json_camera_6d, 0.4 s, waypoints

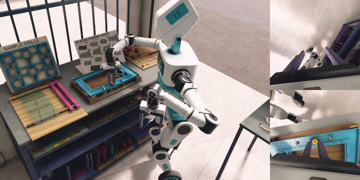R -177 -59 1760, -4 79 62, -93 20 -32, 24. L 86 209 1291, -4 79 61, -96 -19 18, 95. Base. Camera 1123, 4 -79 -61
{"right": {"position": [-0.177, -0.059, 1.760], "rotation": [0.369, 0.585, -0.723, -0.928, 0.196, -0.316], "gripper": 0.024}, "left": {"position": [0.086, 0.209, 1.291], "rotation": [-0.263, 0.584, -0.768, -0.964, -0.193, 0.183], "gripper": 0.095}, "base": [0.000, 0.000, 0.000]}

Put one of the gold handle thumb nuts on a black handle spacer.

{"right": {"position": [-0.177, -0.058, 1.761], "rotation": [-0.378, 0.556, -0.740, -0.925, -0.265, 0.274], "gripper": 0.000}, "left": {"position": [0.085, 0.209, 1.291], "rotation": [-0.263, 0.584, -0.768, -0.964, -0.193, 0.183], "gripper": 0.095}, "base": [0.000, 0.000, 0.000]}
